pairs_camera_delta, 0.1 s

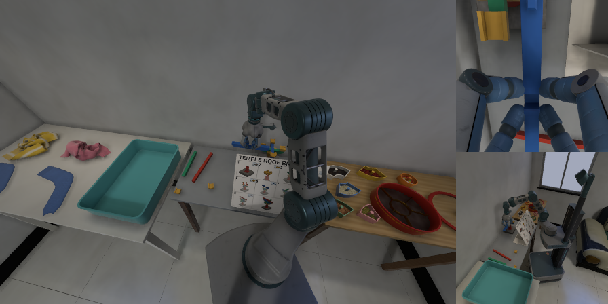R 123 -41 845, 0 67 74, -82 42 -38, 26, tips 0 -23 156, 22 0 157, 0 22 157, -23 0 157. Base. Head -15 48. Camera 1552, 0 -67 -74

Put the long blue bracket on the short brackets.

position x=+50 y=-19 z=-10 rotation rx=-0.1 ry=+0.2 rz=-0.1 grip=-15 thumb thumb_x=+0 thumb_y=+10 thumb_z=-4 index index_x=-16 index_y=+0 index_z=-8 middle middle_x=+0 middle_y=-17 middle_z=-8 ring ring_x=+17 ring_y=+0 ring_z=-8 | base forward=+0 left=+0 turn_left=+0.0
